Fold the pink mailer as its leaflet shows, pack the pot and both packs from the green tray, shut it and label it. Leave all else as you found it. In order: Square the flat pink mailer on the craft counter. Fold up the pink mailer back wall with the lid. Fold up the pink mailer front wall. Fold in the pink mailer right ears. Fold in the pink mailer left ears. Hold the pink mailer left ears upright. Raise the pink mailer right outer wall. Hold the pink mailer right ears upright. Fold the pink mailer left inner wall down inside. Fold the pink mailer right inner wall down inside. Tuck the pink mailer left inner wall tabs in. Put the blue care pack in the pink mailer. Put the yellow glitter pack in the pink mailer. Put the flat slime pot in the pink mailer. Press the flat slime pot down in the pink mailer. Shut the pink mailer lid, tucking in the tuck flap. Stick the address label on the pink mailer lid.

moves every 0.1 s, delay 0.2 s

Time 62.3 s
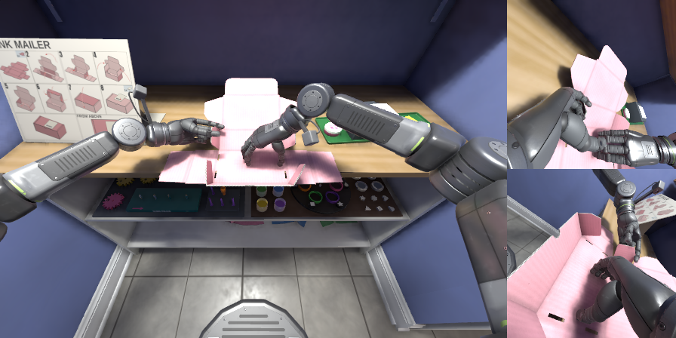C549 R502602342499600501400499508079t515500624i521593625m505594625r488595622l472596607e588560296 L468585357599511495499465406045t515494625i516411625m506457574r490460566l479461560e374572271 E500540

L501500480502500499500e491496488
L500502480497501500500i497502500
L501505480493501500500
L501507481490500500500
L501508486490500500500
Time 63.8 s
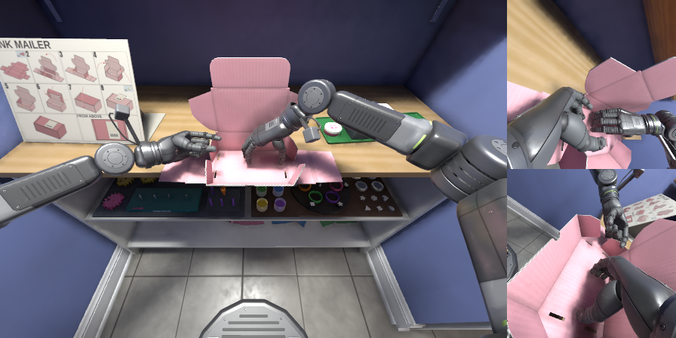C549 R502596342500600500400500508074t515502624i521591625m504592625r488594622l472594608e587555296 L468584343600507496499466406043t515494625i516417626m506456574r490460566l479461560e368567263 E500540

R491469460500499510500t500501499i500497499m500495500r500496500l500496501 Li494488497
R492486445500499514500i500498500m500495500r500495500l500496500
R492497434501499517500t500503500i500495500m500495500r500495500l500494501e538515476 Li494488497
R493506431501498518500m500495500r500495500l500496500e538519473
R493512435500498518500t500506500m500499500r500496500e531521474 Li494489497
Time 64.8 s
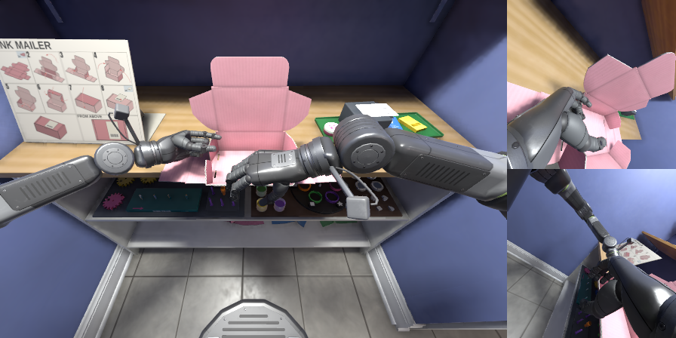C549 R492588297463593502407463504048t516518624i521579625m504582625r488581622l472584609e608564281 L468583343600507497499466406045t516494625i515412625m506456574r490460566l479461560e368567264 E500540

R500511521
R500500526 Li493491498
R501499526e494499506
R501499527e494499506
R501499526l499499500e493500506 L500509501497500500500
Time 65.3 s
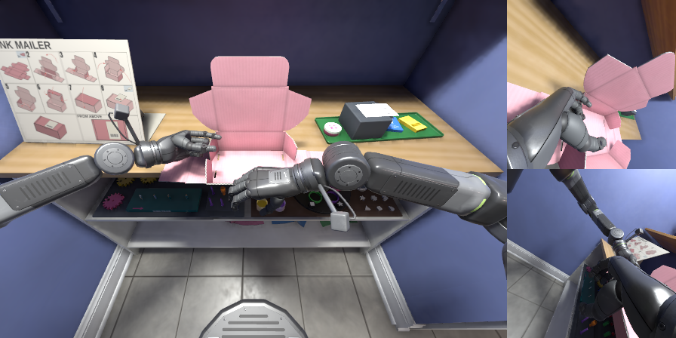C549 R492598304463593502407463504054t515513624i521581625m504581625r488581622l473584609e606569282 L468583343600507497499466406045t516494625i515411625m506457574r490460566l479461560e368567264 E500540

R500499517 L501512500503501500500
L501516499509501501500
Rl498499500 L500519498513501500500i494492497
L500520498514500500500i494493497
L500520500513500500500
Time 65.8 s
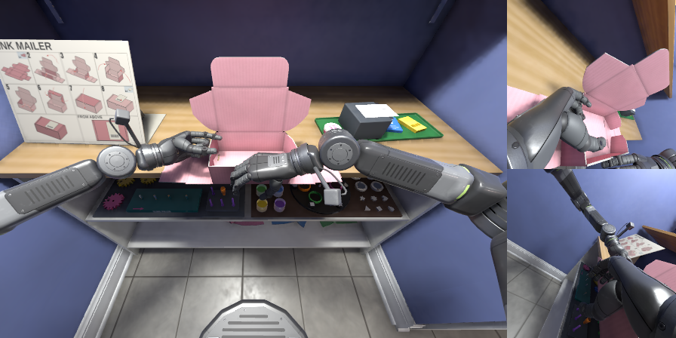C549 R492598313463593502407463504054t515513624i521581625m504581625r488581622l473583609e604570283 L468585343600508497499478402045t516494625i515411626m506457574r490460566l479461560e369575262 E500540

R503500500l499500500 L499520501512500500500m500499500
R514499493l499501500 L498518502507500500500
R529498486500501502500l500501500
R545499489504507508500 Lt494501499i493494498
R555501498507513515500l501500500 Lt492501499
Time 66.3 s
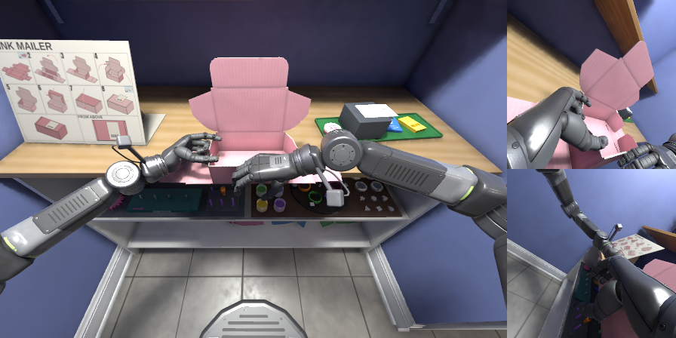C549 R496598310463593502407463504054t515513624i521581625m504581625r488581622l472583609e609570278 L468588342600509499499504400045t522494625i516410625m506456574r490460566l479461560e373590257 E500540

R555503504508515517500 Lt491502499i492496498m500500501
R548504506507513516500 Lt490502500i492496499
R542504507507512514500 Lt489503500i492497499
R532503507505509510500 Lt488503499
R522502506504507507500e507496476 Lt487502499i492498499
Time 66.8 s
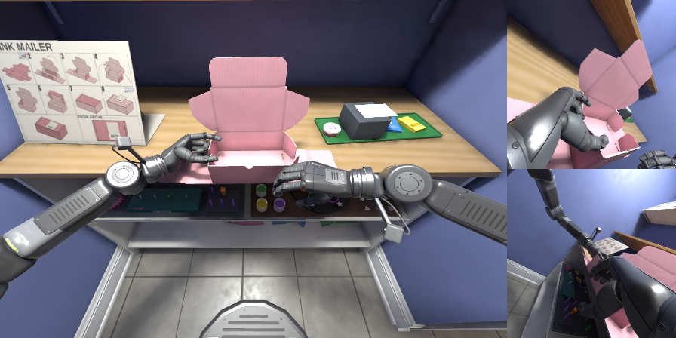C549 R521598310443579522422440516054t515513624i521581625m504581625r488581622l473583609e626572246 L468588343600509499499504400046t521493624i515409625m506456574r490460566l479461560e372590257 E500540

R517502505503505506500 Lt492497500i498504500r500500499
R516502505502505506500 Lt495491500i500510500m500500497r500500497l500500498
R516502504502505506500e502504482 Lt495486499i500515499l500500497
R516502503503505506500e500511480 Lt494490499i499510499m500500497r500500497
R518502503503505506500e498519476 Lt492498500i498500500m500500497r500500497l501500497
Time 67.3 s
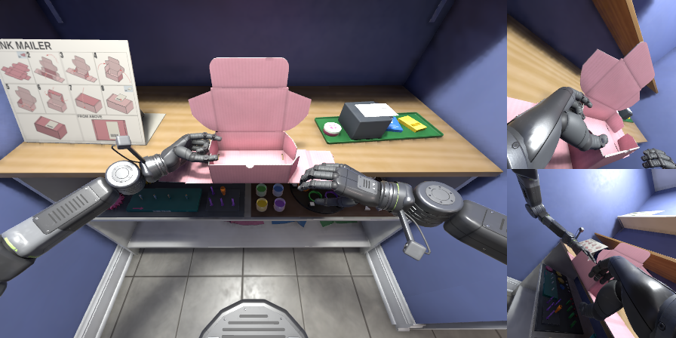C549 R532598312437570534433429521054t515513624i521581625m504581625r488581622l473583609e629571235 L468589342600509499499503400037t523490625i517418626m506456573r490460565l479461559e372590257 E500540

R522503505503506507500e494527473 Lt492503500i498494500m500500497r500500497
R527504507504508509500e491533468 Lt492505500i497493500m500500497r500500497l500500498
R529505506505509510500e487535468 Lt492505500i497493500r500499498l500499499
R530505507505509510500e482540470 Lt492505500i497493500r500499500
R530505514504508509500e478542481 Lt492505500i497493500m500500502r500499502l500500501
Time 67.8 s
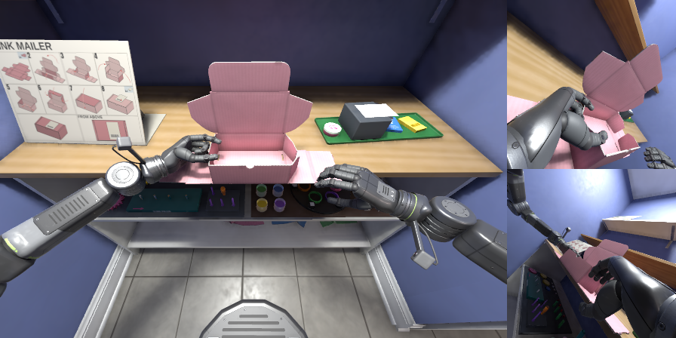C549 R543599314433558546445419522054t515513624i521581625m504581625r488581622l473583609e625585221 L468589342600509499499502400033t523487624i518421626m506456568r490460560l479461555e372590257 E500540

R528507523504507507500e476541496 Lt492505500m500500503l500500502
R521508533502504504500e479534515 Lm500500503r500500502l500501502
R512509539e482528529 Li497496499m500500502r500500502l500500502
R505506530 Lm500500502
Lt492504500r500500502
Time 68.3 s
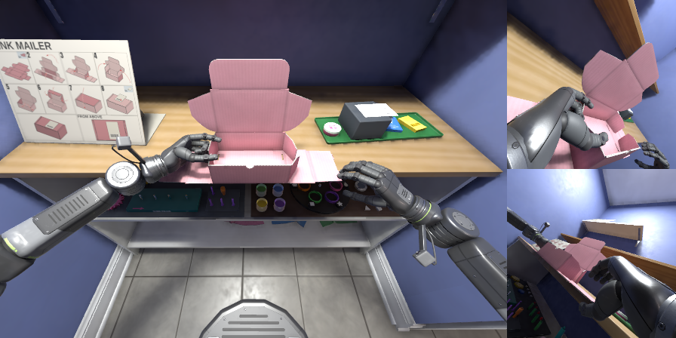C549 R557602325432546557459412522054t515513624i521581625m504581625r488581622l473583609e615604222 L468589343600509500499502400038t523489625i518417626m506456571r490459562l479460556e372590257 E500540

R500500503 Ll500500501
Lm500500501
hold
hold
hold
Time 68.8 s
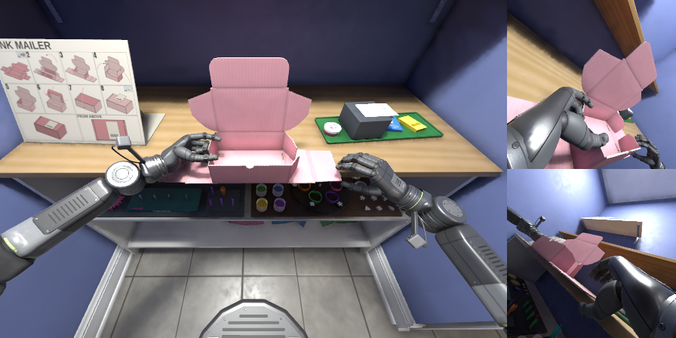C549 R558602330432547557458412523054t515513624i521581625m504581625r488581622l473583609e614605225 L468589342600509500499502400040t523491625i519416626m506456572r491459565l478460558e372590257 E500540

R499501502
R499501503
Lm500500501
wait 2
R492500504e493508503
R485499507e488513508
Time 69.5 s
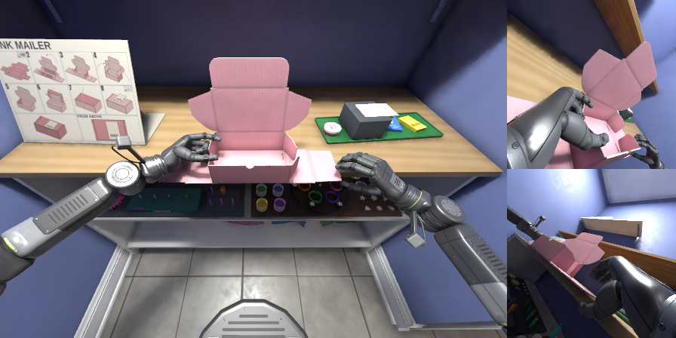C549 R558603330432547557458412523054t515513624i521581625m504581625r488581622l473583609e613605225 L468589342600509500499502400040t523491625i519416626m506457573r491459565l478460558e372590257 E500540

R480499509e486515510
R480496508500499500500e489511510
R486484506500498499500
R494470504499497498500
R495462507498496497500
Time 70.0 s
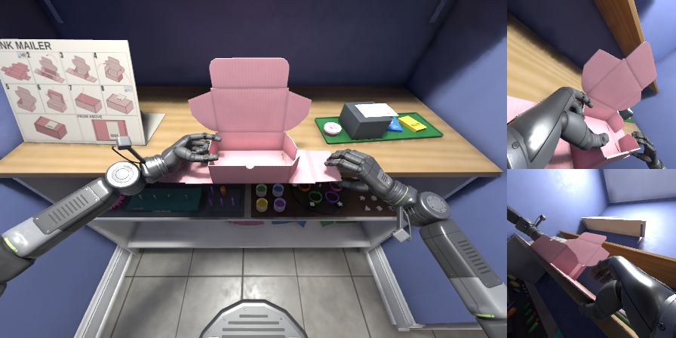C549 R550600334431547556458412522054t515513624i521581625m504581625r488581622l473583609e609610230 L468589342600509499499502400040t523491625i519416626m506456573r491459565l478460558e372590257 E500540

R491460511498494496500
R487464512498494495500e515472530
R485471511498495495500e512473527
R484475509498496495500
R481474508498496494500t500502501
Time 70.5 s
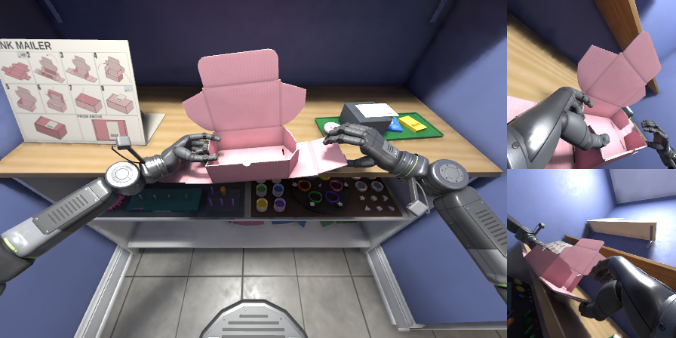C549 R545583337431554548449416521055t515512624i521581625m504581625r488581622l473583609e617597242 L467589342600509500499502400042t525493625i519414626m506456573r491459565l478460558e372589257 E500540

R468469507496494491500e495483539
R451464506495491488500e484484553
R438469504496492488500t502505500e477483557
R442480503498495492500t502507500e479484546 Lt488494500i497503500m500500499
R482496501500500499500t502506500 Lt488491500i498505500m500500497r499500498l501500499
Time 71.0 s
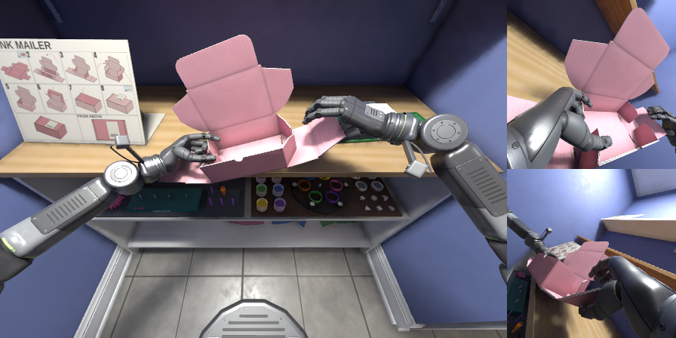C549 R526568340436568536434428519056t514510625i521581625m504581625r488581622l473583609e613587264 L467589343600509499499501400048t527497624i517413625m506456573r491459565l478460558e372589257 E500540

R524510499501503506500t504513500 Lr499500497l501500498
R550518499503506510500t505515500 Lt488492501i499503500m500500497
R560517499503506510500t503510499 Lt487497501i498500500m500500498l500500498
R558520494502504505500 Lt489501500i498498500m500500499l500500499
R553525489500501500500t499497500e512504463 Li498497500m500500501
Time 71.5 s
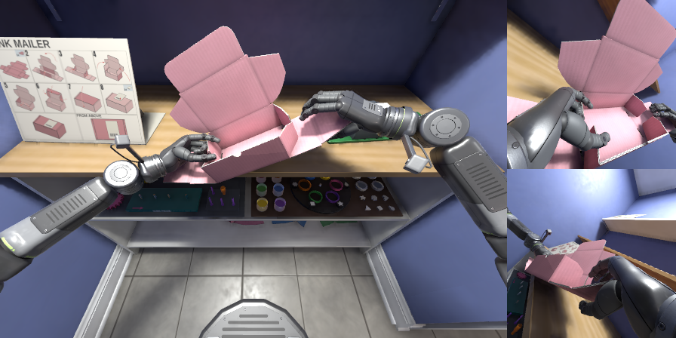C549 R536570339433563540439423520049t517518624i521581625m504581625r488581622l473583609e616590256 L467589342600509499499501400037t523489625i518418626m506456569r490459562l479460556e372589256 E500540

R550528487499500497500t498494501e512499466 Lt494503500i498497500r500500501l500500501
R549529487499499496500e510498470 Lm500500502
R540532488499499497500t499497500e506502475 Lr500500502l501500502
R529536490499499498500m500499500 Li497498499
R512541493499500498500i500499500 Lm500500501
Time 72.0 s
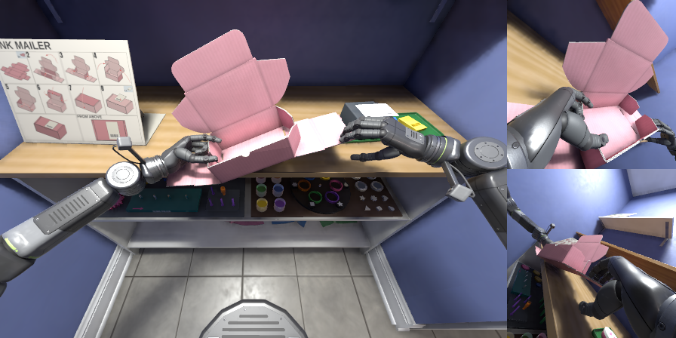C549 R560584334435565540437425521053t515513625i521582625m504582625r488581622l473583609e620592241 L468590342600509499499501400040t522491625i518415626m506456571r490460563l478460557e372590257 E500540

R500541495 Lr500500501
R496528498 Lm500500501
R497511499m500498499 Li497498500l500501501
R499501500 Lm500500501
hold
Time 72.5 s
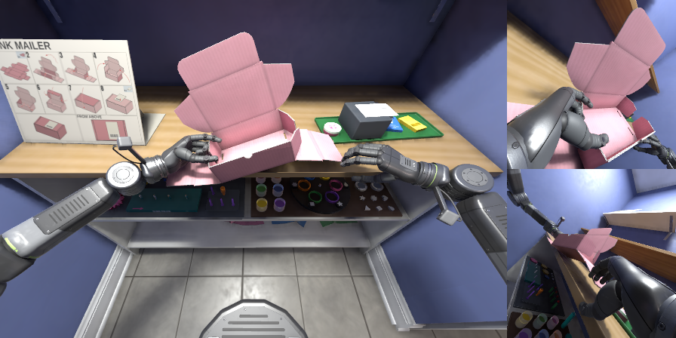C549 R562599331436566539436426521053t515513624i521581625m504582625r488581622l473583609e618598236 L468589342600509499499501400041t523491625i518415626m506457572r490460564l479460558e372590257 E500540

Lt492502499m500500501
R502497498 L500508500
R508492493 L502508501
R513489489m499499501e509489488 L503508501
R514488487e509488486 L504508501
R510485491495502500500m500501500e511482489 L506508500
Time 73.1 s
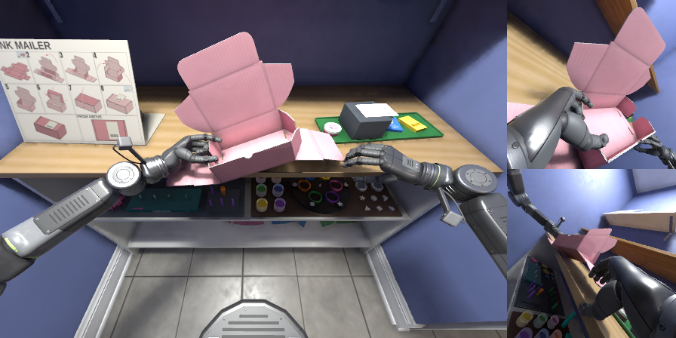C549 R565597329436566539436426521053t515513624i521581625m504580625r488581622l473583609e620595233 L468589342600509499499502400042t522492624i518414626m506457572r490460565l479461559e372589257 E500540

R503480499486507499500e516468495 L507508500
R497477506479511498500e520454501 L508509500
R494475509476512497500 L508509501
R494476509476512497500 L508510500
R495475509476512497500 L507510501
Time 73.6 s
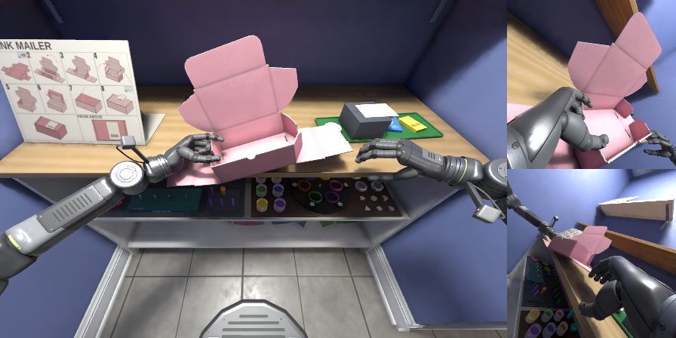C549 R567589327442575531438434543053t515513624i521581625m504581625r488581622l473583609e628578232 L470589343600509499499502400042t523492624i518414626m506457572r490460565l479461559e373589259 E500540

R496476508476513497500 L507511500
R496476509476513498500 L507511501
R491484516475514498500t500498500i500502500m500502500r500502500l500502500 L506511500
R483499528473515497500
R476509538471515496500t500497500i500503500m500503500r500503500l500502500
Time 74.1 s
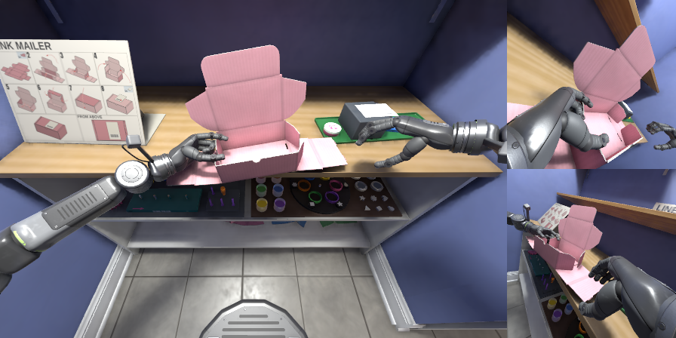C549 R566577331450586508449463577053t515513624i521581625m504581625r488581622l473583609e628569243 L473589343600509499499502400041t524491624i518414626m506457572r490460565l479461559e373588262 E500540

R473513542471515496500l500502500 L501511500498500499500
R472513544471516496500t500496500i500503500m500503500r500504500l501500501
R473514544471516496500r500503500l501500501
R474515544472516497500t500496500i500504500m500504500r500504500l500503500
R474516545472515497500
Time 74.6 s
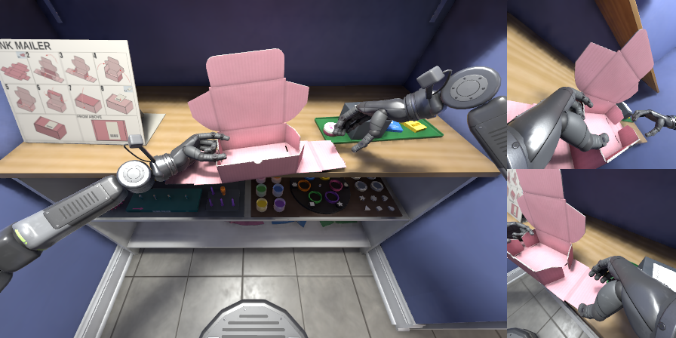C549 R554582348453585476471511595061t515509624i521585625m504585625r488586622l473587610e610571275 L474589343600509499499502400041t524491624i518414626m506457572r490460565l479461559e373587261 E500540

R479513536478512497500l499503499
R488506519488507498500
hold
hold
hold
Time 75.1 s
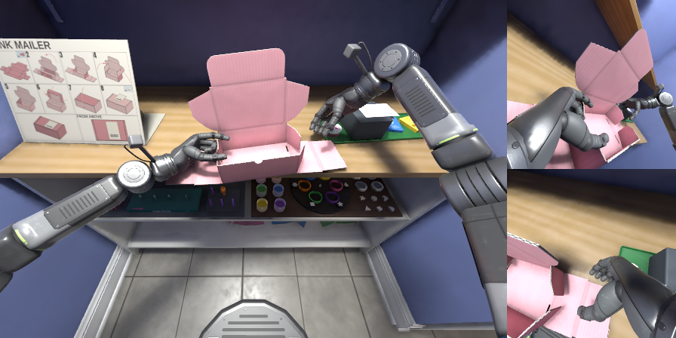C549 R545588364450574456491546588067t515506624i521588625m504588625r487589622l473588609e593566292 L474589343600509499499502400040t524491624i519414626m506457572r490460565l479461559e374587261 E500540

R500500500
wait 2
R500499499
hold
R500499499
hold
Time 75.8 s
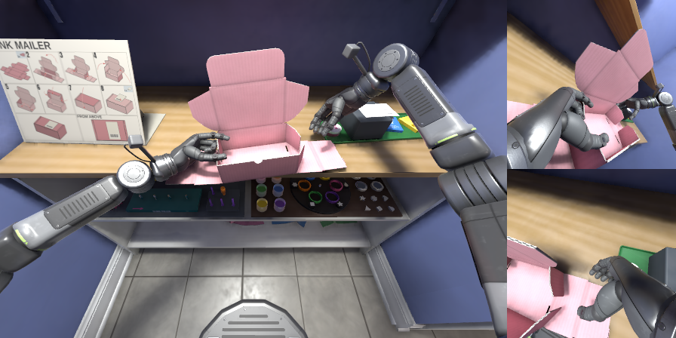C549 R545588364450575456491546588067t515506624i521588625m504588625r487589622l473588610e593566292 L474589343600509499499502400040t524491624i519414626m506457573r490460565l479461559e373587261 E500540

hold
Rt500499500i500501500m500499500
Rt500496501i499505501m500488497r500495499l500502499
Rt500490500i497511500m501467482r500476492l502486501
Rt500486499i495514498m502460464r502456470l505460490
Rt500486498i495512497m502472459r503459455l506451465
Ri497507498m501487472r502478456l503470453
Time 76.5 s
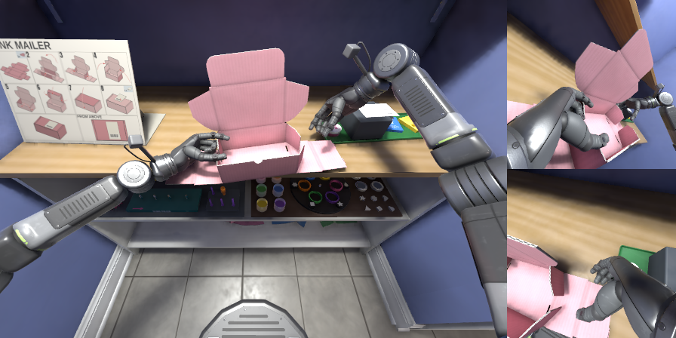C549 R545588363450575456491546588066t515497625i518599625m505556607r487562612l475569610e593566292 L474589343600509499499502400040t524491624i519414626m506457573r490460565l479461559e373587261 E500540

Rr501495474l501492465
Rm500498493l500501485
Rl500501494
Rr500500498l501500496
Rl500501497
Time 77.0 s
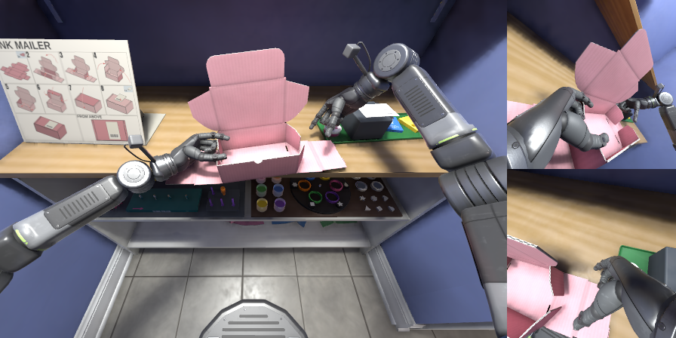C549 R545588363450575456491546588072t515487623i515606623m506543575r490540567l478538563e593566292 L474589343600509499499502400040t524491624i519414626m506457573r490460565l479461559e373587261 E500540

Rr500500499
Rl500500499
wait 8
R497503499501498498500t500504501i500495502
R494507499502497495500t500508502i500492502
R492509499502497494500i500492502 L501511499
R492509499501497494500t500506502i500488502m500500499r500500499
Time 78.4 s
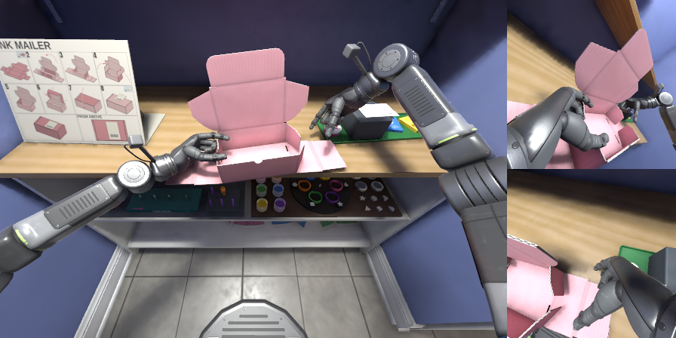C549 R544589363452576456490545589069t515490624i515604624m506543575r490540566l478539559e592567292 L474589343600509499499502400040t524491624i519414626m506457573r490460565l479461559e373588261 E500540

R492510499501496494500t500501500i500499500m500501500r500500501
R492511499502497494500t500506499i500495499r500500501
R495514498501498496500t500509499i500500499
R498517496t500509499i500498499
R501512492500501500500t500504500i500496500
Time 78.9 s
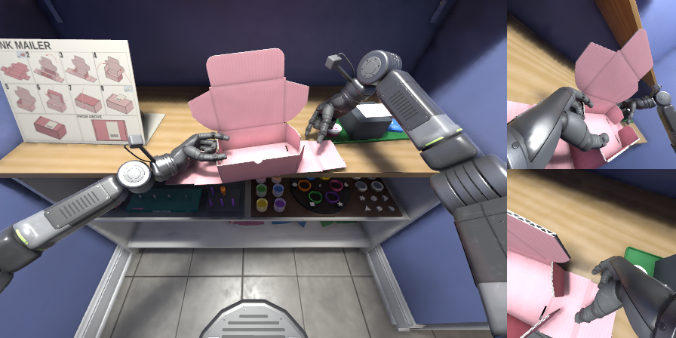C549 R541594363463582456490544589054t515499625i515592626m506544575r490540567l478539559e591568293 L474589343600509499499502400040t524491624i519414626m506457572r490460565l479461559e374588261 E500540

R502505488500503500500t500505500i500493500m500500499r500500499 L502511499
R504502486500504500500t500513500i500485500m500500497r500500497l501501498e516503489
R503501486500504500500t499500500i499499500m500499500r500500499l501500500 L502511499
R503500486500505500500t500496500r500500501l500500501 L503511499
R502499486499505500500i500506500
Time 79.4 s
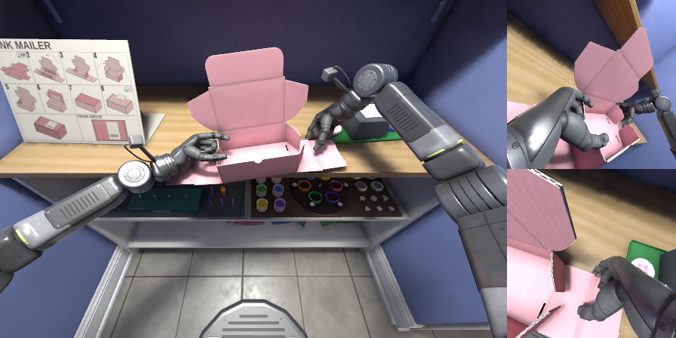C549 R541599358462582458494543590036t515512624i515583625m506544573r490540565l479539558e597571288 L474589343600509499499502400041t524491624i519414626m506457572r490460565l479461559e374588261 E500540

R503501486499505500500i500503500
R503500488499504500500 L503511499
R502491495500502501500
R501482501502500503500
R504480497509501508500t500507500i500492501m500501499r500500499l501500499
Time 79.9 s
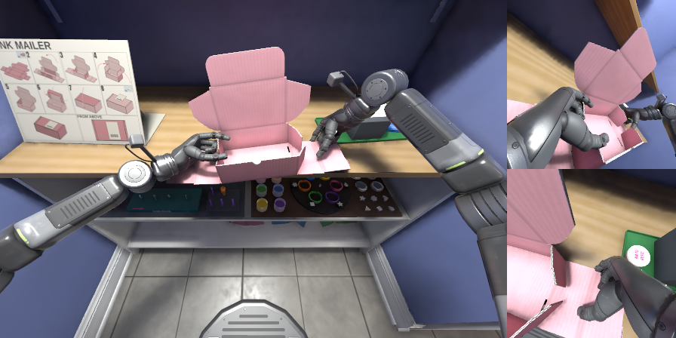C549 R542598352458582461501543590047t515505624i515591625m506543574r490540566l478539560e602572284 L474589343600509499499502400041t524491624i519414626m506457573r490460565l479461559e374587262 E500540

R508485488515503514500t500515499i501484500m500500497r500500497l501500497
R511490481519504518500t501523498i502476499
R511491478520504519500t501520498i502478498m500500497r500500497l501500497
R510491478520504519500t498493501i500503500m500500502r500500502l500500502
R508492480519504518500t495488500i501506499l500500502e530501446 L502511498
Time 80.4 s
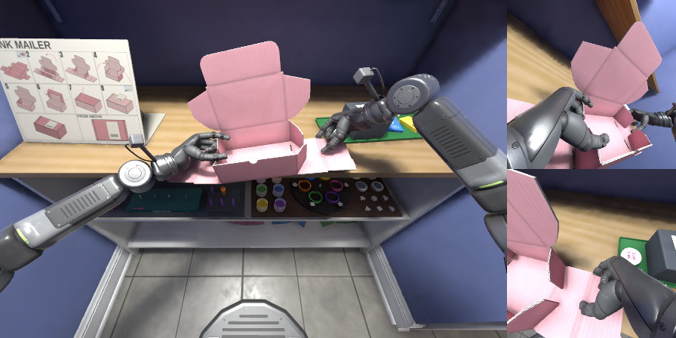C549 R545590348441578481498522598028t518518624i515579626m506543572r490540564l479539557e615576268 L474589343600509499499502400042t524492624i519414626m507456573r490460565l479461559e374587262 E500540

R504495487513502511500t495483500i500510499e518497465
R501497495t499494500i500504500l500500501
R499499501501500501500t500501500i500500501
R499501501i500499500
Ri500499500
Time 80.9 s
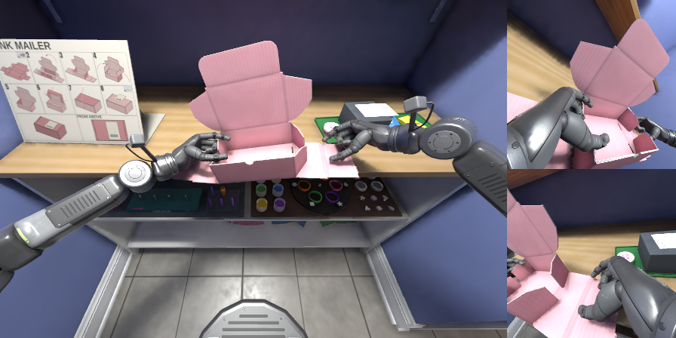C549 R547587342426567500500500600041t514508624i515585625m506543574r490540566l479539559e623576253 L474589343600509499499501400042t524492624i519414626m506456573r490460565l479461559e374587262 E500540

hold
R493493499500501506500t500498500i500501500
R483481495501503516500i500501500
R475473491501504523500t500497500i500503500
R472470491501504525500
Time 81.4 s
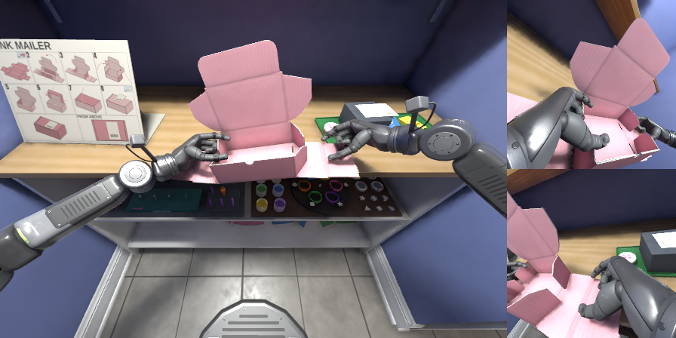C549 R543584341419559502502499600039t515509624i515584625m506543574r490540566l479539559e623577252 L474589343600509499499501400041t524492624i519414626m507457573r490460565l479461559e373587262 E500540

R470472492501504525500t500497500i500503500
R470477493501504524500
R469486495501503518500
R468496499500501509500
R472505501
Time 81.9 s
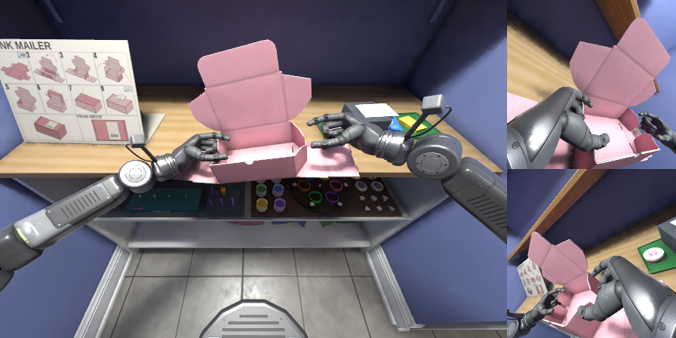C549 R528570337403523509509500600044t515506624i515588625m506543574r490540566l479539559e621583252 L474589343600509499499501400042t524492624i518414626m507456573r490460565l479461559e374587262 E500540

R480511502
R491516501500500501500 L502510499
R501517501500500503500 L504510499
R507517500500500504500 L506510499
R509518500500500504500 L506511499
